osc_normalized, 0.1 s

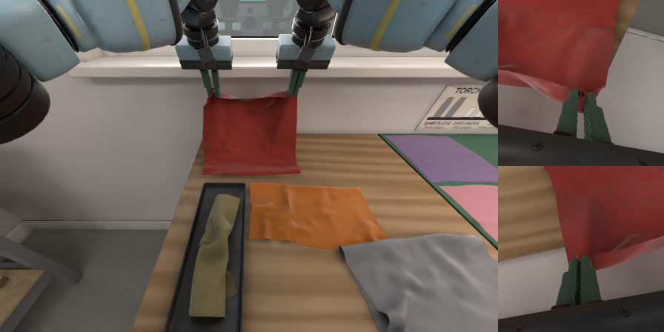R 719 -118 992, 35 1 -94, 1 100 1, 2. L 722 94 989, 34 1 -94, 0 100 1, 9. Base. Head 0 42. Camera 247 0 1148, 74 0 -67, 0 -100 0

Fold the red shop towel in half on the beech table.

[-0.001, 0.001, 0.037, 0.000, -0.018, 0.000, 1.00, -0.001, 0.001, 0.037, 0.001, -0.018, 0.000, 0.92, 0.000, 0.000, 0.000, 0.000, 0.000]
